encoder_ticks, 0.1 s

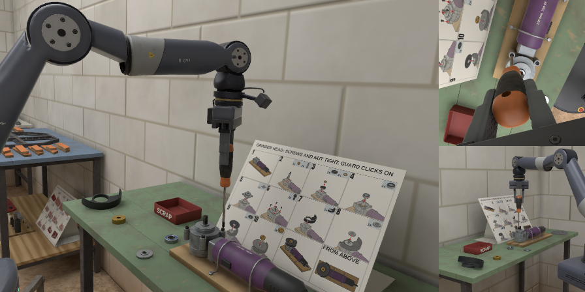R joints -9 41 45 0 93 -140, 609 86 253, 1 0 -100, -52 -85 0, 31. Torso joints 453. Camera 348 -617 411, 32 93 -17, 95 -32 6
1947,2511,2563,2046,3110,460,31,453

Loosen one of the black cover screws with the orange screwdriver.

1945,2516,2552,2043,3119,723,0,453
